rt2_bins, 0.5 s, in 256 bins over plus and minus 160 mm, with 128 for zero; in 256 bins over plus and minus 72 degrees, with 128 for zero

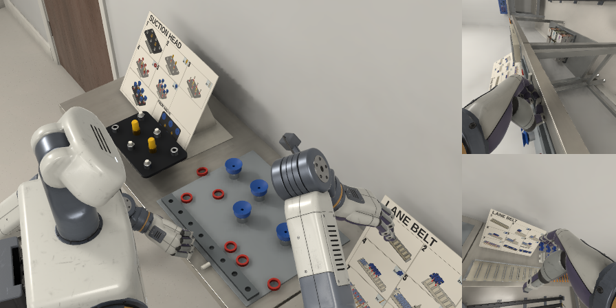R 500 -118 519, 0 0 -100, 100 0 0, 96, tips 15 -12 123, 21 106 124, 4 106 125, -13 107 122, -28 104 102. L 283 347 -3, 71 24 -67, -32 95 0, 3, tips 17 -34 106, 18 -61 107, 6 -43 74, -10 -40 66, -22 -39 60. Base. Camera 122 -775 1445, 18 69 -70, 96 -28 -3

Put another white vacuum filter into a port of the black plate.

0 128 128 128 128 128 128 0 128 128 128 128 128 128 128 128 128 128 128 128 128 128 128 128 128 128 128 128 128 251 128 129 128 128 129 128 128 128 128 128 128 128 128 128 128 128 128 128
